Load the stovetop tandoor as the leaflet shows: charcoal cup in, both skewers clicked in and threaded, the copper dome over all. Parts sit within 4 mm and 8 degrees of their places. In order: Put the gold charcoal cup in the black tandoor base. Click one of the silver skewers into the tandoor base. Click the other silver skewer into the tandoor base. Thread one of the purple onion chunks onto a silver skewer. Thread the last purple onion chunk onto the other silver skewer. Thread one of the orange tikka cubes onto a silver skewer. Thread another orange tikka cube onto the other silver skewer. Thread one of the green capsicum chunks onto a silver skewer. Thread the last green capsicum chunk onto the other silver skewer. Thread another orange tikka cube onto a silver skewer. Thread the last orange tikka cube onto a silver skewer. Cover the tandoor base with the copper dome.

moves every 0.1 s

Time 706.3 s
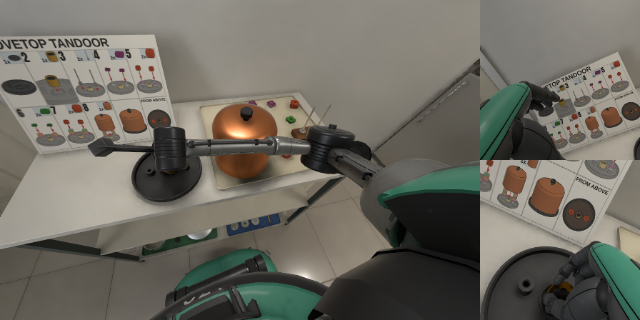C555 R451600314471596494475499597005t521534623i518563624m506545563r490543556l478542551e555568309 L410520283512591541532535412096t515512623i521394624m504394625r487393622l472396602e387527172

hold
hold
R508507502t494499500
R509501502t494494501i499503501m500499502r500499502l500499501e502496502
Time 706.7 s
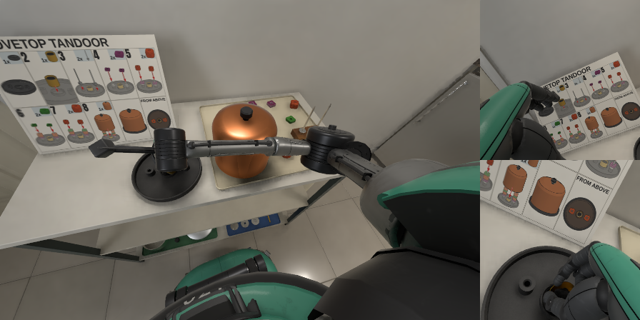C555 R451600314472596494475499597003t522535622i518562624m506545563r490543556l478542551e555568309 L410520282512591540532535412096t515512623i521394624m504394625r487393622l472396602e387527172

R509493503t493484502i498512502m500499506r500499503l501498505e502493504
R509486503t493478502i497519502m500497509r500498508l501498507
R507486502t494479501i497519501m500499508r500499505l501499506
R505488501t496485500i499510500m500500506
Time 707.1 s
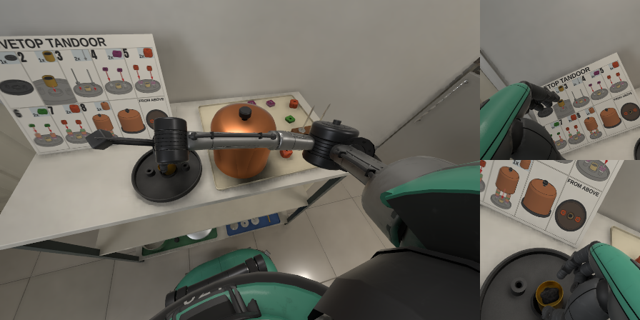C555 R454596314473596493476500597030t515516624i515579626m506542571r490541562l479539557e555566310 L410519282512591540532535412096t515512623i521394624m504394625r487393622l472396602e387527171

R503493501t499495500i500503500r500500502l500500502
R501497500t500500501
Rt501502500r500500502
Rr500500502
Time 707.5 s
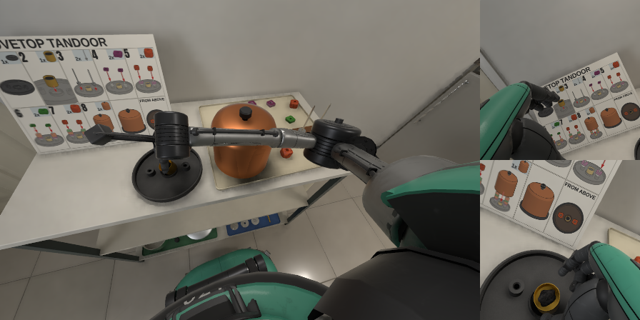C555 R454594315473596493476500597036t515512624i515582626m506543574r490541564l478539559e556565310 L410519282512591540532535412096t515512623i521394624m504394625r487393622l472396602e387527171

hold
R499500499501500498500r500499501
R498501498503500496500
R496502497506500493500
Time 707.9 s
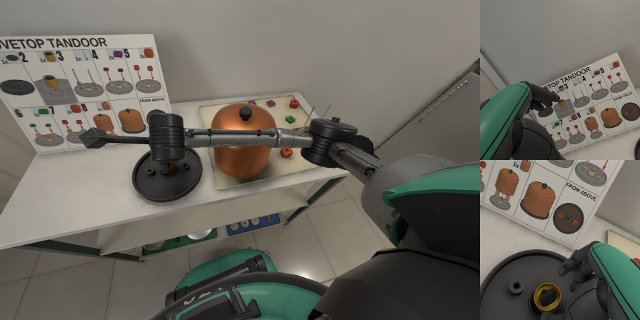C555 R454594314477597496476498597035t515512624i515582626m506543574r490540566l478539559e554565311 L410519282512591540532535412096t515512623i521394624m504394625r487393622l472396602e387527171

R494503497509500490500
R493503496510500489500
R494504496510501489500
R497508498507500492500
